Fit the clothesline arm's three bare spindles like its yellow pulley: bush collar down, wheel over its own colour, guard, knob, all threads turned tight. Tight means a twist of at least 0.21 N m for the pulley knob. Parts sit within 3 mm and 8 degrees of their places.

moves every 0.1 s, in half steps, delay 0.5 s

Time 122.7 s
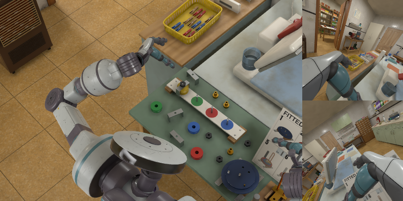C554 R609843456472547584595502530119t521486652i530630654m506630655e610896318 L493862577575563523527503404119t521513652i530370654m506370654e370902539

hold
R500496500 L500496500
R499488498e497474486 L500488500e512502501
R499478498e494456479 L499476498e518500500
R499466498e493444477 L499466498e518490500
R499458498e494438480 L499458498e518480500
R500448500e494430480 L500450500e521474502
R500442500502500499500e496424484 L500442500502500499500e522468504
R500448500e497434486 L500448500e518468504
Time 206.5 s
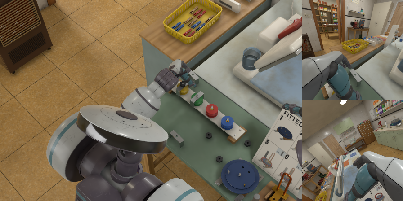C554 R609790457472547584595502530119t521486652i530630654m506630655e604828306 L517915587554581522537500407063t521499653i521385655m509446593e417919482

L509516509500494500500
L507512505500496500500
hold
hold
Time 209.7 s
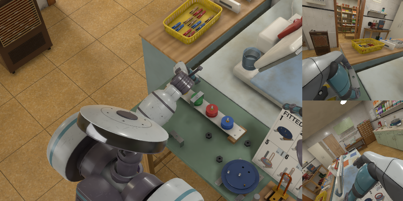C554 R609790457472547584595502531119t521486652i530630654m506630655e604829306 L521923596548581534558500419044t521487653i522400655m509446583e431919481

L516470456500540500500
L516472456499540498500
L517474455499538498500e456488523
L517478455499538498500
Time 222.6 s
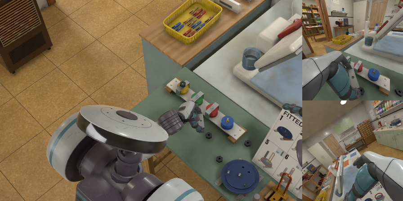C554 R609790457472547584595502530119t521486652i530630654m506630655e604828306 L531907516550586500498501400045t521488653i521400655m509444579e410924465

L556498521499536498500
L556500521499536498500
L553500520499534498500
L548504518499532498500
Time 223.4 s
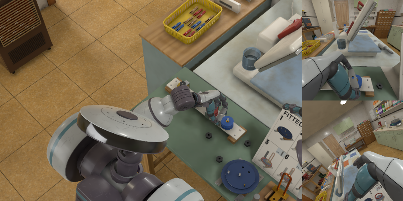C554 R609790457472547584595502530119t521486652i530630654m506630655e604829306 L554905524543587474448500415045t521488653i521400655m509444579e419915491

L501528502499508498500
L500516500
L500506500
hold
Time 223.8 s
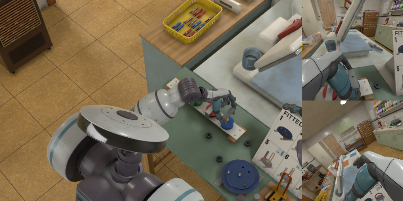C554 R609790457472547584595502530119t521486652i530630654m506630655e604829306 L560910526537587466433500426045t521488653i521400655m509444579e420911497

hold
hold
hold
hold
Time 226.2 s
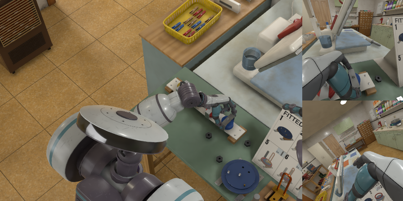C554 R609790456472547584595502531119t521486652i530630654m506630655e604829306 L559921526536586465430500429045t523488654i521400655m509444579e417913494

L500494500
L500490500
hold
hold
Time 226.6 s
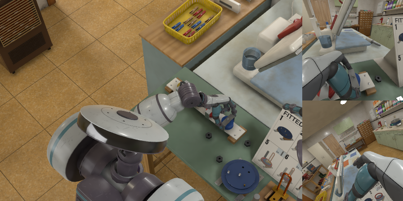C554 R609790456472547584595502531119t521486652i530630654m506630655e604829306 L560920526537586465430501429045t522488654i521400655m509444579e417913494

hold
hold
hold
hold
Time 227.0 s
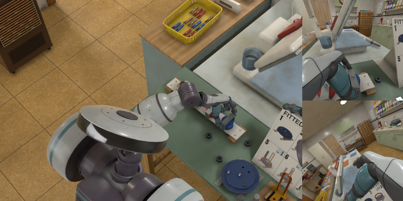C554 R609790457472547584595502531119t521486652i530630654m506630655e604829306 L560919526537586465430501428045t522488654i521400655m509444579e418913494

hold
L498502501498502501500
L498506501
L501508502498500501500
L500510500
L500510500
L500508500
hold
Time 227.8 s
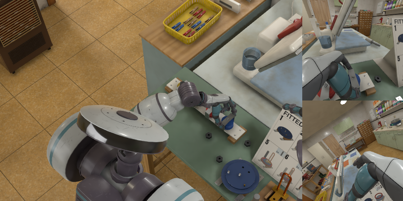C554 R609790456472547584595502531119t521486652i530630654m506630655e604829306 L559919526536586464429500429045t522488654i521400655m509444579e417912495

hold
L500502500t500483498i502517498
Lt500492500i501508500
L500500500t500501500i500499500
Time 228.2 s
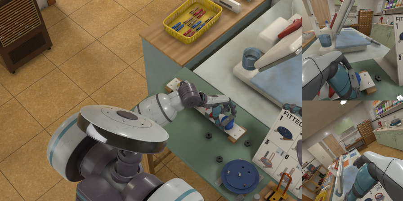C554 R609790456472547584595502531119t521486652i530630654m506630655e604829306 L559921526536586464430499429045t522488654i521400655m509444579e417913494

hold
L500498500
Lt500501500i500499500
L500496500t500502500i500499500
L502494499t500506500i500494500m500501502
L507484492504502503500t500508500i500490500m500501507
L514474484508502507500t499509500i500489500m500502509
L520466478509502509500t499505500m500501509
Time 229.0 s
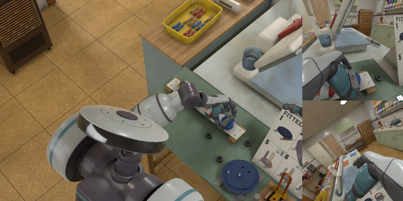C554 R609790457472547584595502531119t521486652i530630654m506630655e604829306 L559921526536586464430499429048t522490654i522398655m509444579e417913494

L522464477510502511500t499501500m500500507
L519466479509502509500
L516472483508502507500m500499503
L509486491505502504500
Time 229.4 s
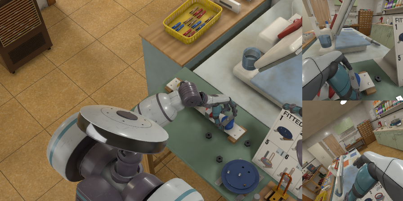C554 R609790457472547584595502531119t521486652i530630654m506630655e604829306 L560919525534587465429500429058t522496654i521390655m509446583e420912495

hold
hold
hold
hold
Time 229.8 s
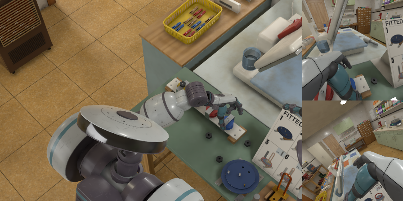C554 R610790456472547584595502530119t521486652i530630654m506630655e604829306 L564912521528591471428500430063t521499654i521386655m509446592e427910498

Lt500502500i501497500m499500505
Lt500506500i505492500m499498524
Lt500511499i507488499m498473550
Lt501512498i510492500m500434554
Lt501509498i508492499m501436535
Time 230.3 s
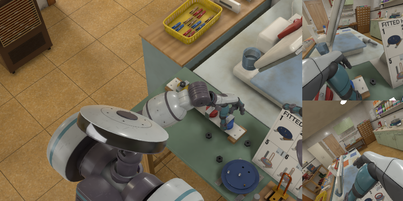C554 R609790457472547584595502531119t521486652i530630654m506630655e604829306 L565911520527592472428500431063t521499654i521386655m509445593e428910499

Lm503453511
Lm502478500
Lt500501500
hold
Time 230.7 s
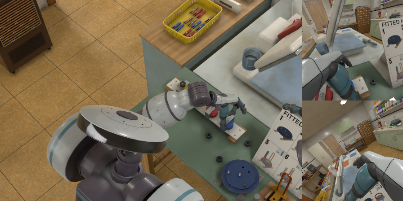C554 R609790457472547584595502531119t521486652i530630654m506630655e604829306 L565911520527592472428500431091t521509653i529374654m506421644e428910499

hold
L509504491505500504500t500490502i500504501m500504500
L519510479509502509500t500487501i500507501m500508500
L529516469513504511500t500485501i500509501m500511500
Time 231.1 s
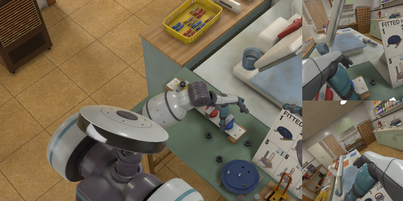C554 R609790456472547584595502531119t521486652i530630654m506630655e604829306 L565911520527592472428500431119t522514652i534370654m509371654e428910499

L535522464516504514500t500488500i500510500m500511500
L542524458520504517500t500489500i500510500m500511500
L543526453521506519500t500489500i500510500m500511500
L542524454521506519500t500489500i500510500m500511500
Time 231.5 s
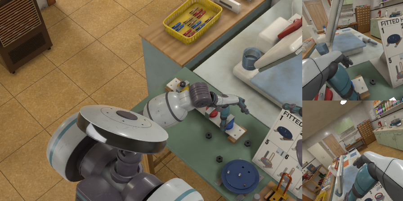C554 R609790457472547584595502530119t521486652i530630654m506630655e604829306 L567912518524594475428500431112t522506653i534374655m509374654e431910499

L537524458520504517500t500489500i500511500m500511500
L531520468515504512500t500490500i500511500m500511500
L525518474512504510500t500491500i500511500m500511500
L515518486507502505500i500510500m500511500e520494499
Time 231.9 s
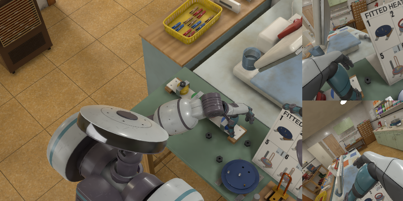C554 R609790457472547584595502530119t521486652i530630654m506630655e604829306 L574917510512598487425500434084t522491653i533387655m509388654e442909498

L505520493504500503500t500499500i500505500m500505500
L499514498t500499500i500505500m500504500
Li500502500m500501500
Lt500493499i500505499m500504499
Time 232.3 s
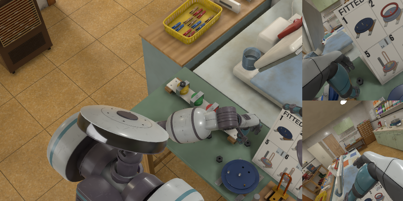C554 R609790456472547584595502530119t521486652i530630654m506630655e604829306 L581922503500600499423500436055t522478653i533402655m509403654e452907496

Lt500499500i500501500m500501500
hold
hold
Lm500499500
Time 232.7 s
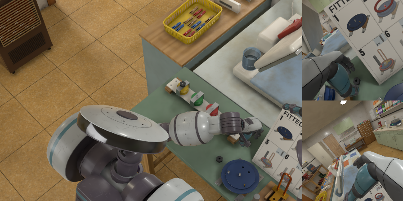C554 R609790457472547584595502531119t521486652i530630654m506630655e604829306 L582925502500600500423500436048t522477653i533408655m509408654e453907495

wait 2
L501512502t500497500i500504500m500503500
L501526502t500495500i500506500m500504500
L500532500498502501500i500506500m500504500
L502528499t500495500i500506500m500504500
L500522500t500496500i500506500m500504500
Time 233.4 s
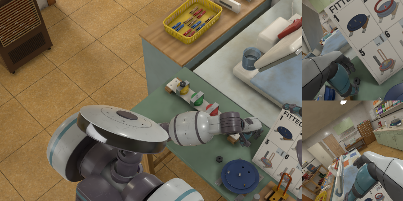C554 R609790457472547584595502531119t521486652i530630654m506630655e604829306 L582925502500600500423500436046t522475653i534409655m509409654e453907495

L500516500t500496500i500506500m500504501
L500508500t499496500i500506500m500504501
Lt499496500i500506500m500505500
Lt500495500i500506500m500506500
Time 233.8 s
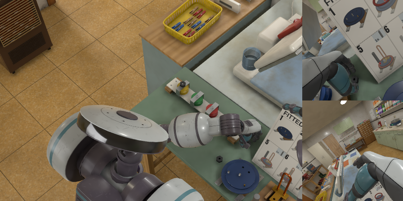C554 R609790457472547584595502530119t521486652i530630654m506630655e604829306 L582930503499600499423499437036t522471653i533415655m509413654e451908494

Lt500501500i500501500m500506500
Lm500506500
Lt501495499i500505499m500502499
Lt501487497i499508498m500502498
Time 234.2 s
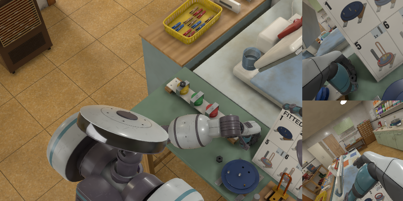C554 R609790456472547584595502531119t521486652i530630654m506630655e604829306 L582933502499600499423499437026t521466653i534422655m509419655e451909494

Lt501486497
Lt501486497m500504498
Lt502486497i499508498
hold
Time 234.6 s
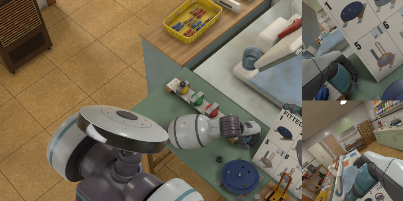C554 R609790456472547584595502531119t521486652i530630654m506630655e604829306 L582932502499600499423499437023t521468654i534424655m509424655e451909494

Li498508497m499505498
L500498500t503487497
L500482500
L497460504500502500500
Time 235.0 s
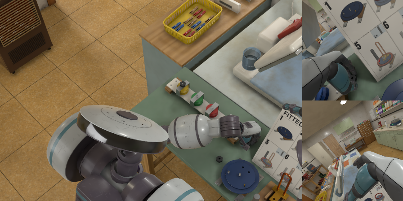C554 R609790456472547584595502531119t521486652i530630654m506630655e604829306 L582933502499600499423499437021t520465653i534425655m509423654e451909494

L487446514500510500500
L473444527500518500500e479476547
L462450540500526500500t503485496i499509497m500505498
L453458549498534501500t503483496i499510497m500506498
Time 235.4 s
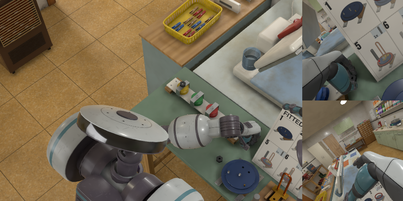C554 R609790457472547584595502531119t521486652i530630654m506630655e604829306 L582931502499600499423499437021t520465653i534425655m509423654e451909494

L450462555498536501500t503482496i498511497m500507498
L450462552498536501500
L455464548497534499500t503483495m500507497
L461468542497530499500
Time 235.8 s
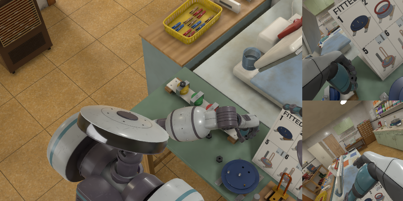C554 R609790456472547584595502531119t521486652i530630654m506630655e604829306 L575919509499600500414499449020t521464653i534425655m509423654e447905502

L466474535498524501500
L473482527498518501500
L483494520500512500500
L492508511500508500500
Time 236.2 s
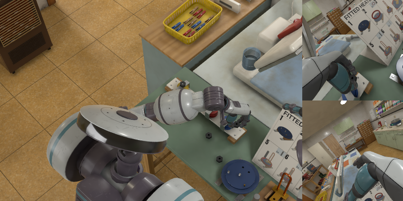C554 R609790457472547584595502531119t521486652i530630654m506630655e604829306 L566912518499600500405499470020t521464653i534425655m509423655e435897514

L496510505
hold
hold
hold
